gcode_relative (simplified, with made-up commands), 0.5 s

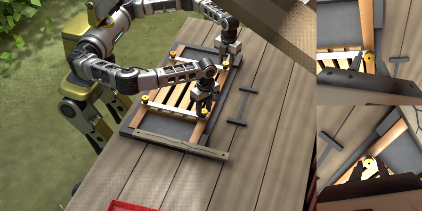R 551 -175 930, 0 0 -100, -53 -84 0, 39. L 553 164 930, 0 0 -100, 96 -29 0, 39. Base. Camera 874 -1475 2130, -28 70 -66, 93 36 -1

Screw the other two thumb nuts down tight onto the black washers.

T1 G91 G1 X0.0 Y-0.3 Z0.1 A0.1 B-0.1 C49.0 S38.9
T2 G91 G1 X0.1 Y-0.1 Z0.3 A0.0 B0.0 C49.8 S38.9
